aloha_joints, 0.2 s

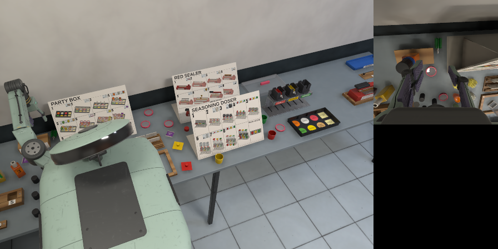R joints -53 102 77 49 -96 -103 4, 823 288 977, 7 -8 -99, -6 -100 8, 58. Torso joints 610. Base. Camera -498 -59 2107, 65 -25 -72, -36 -93 0
[-0.929, 1.783, 1.348, 0.863, -1.679, -1.806, 0.075, 0.49, 0.610, 0.000, 0.000, 0.000]

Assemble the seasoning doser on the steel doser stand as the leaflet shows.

[-0.809, 1.751, 1.372, 0.693, -1.624, -1.756, 0.147, 0.49, 0.610, 0.000, 0.000, 0.000]
